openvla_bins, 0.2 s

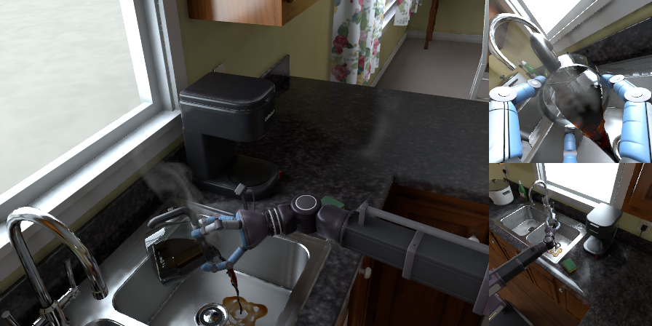R -96 174 964, -97 24 -8, 5 49 87, 91, tips 0 -49 146, 48 31 147, -49 26 147. Camera 1705, -6 -84 -55

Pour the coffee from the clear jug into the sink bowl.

130 116 121 123 122 141 138 128 128 128 128 128 128 128 128 128
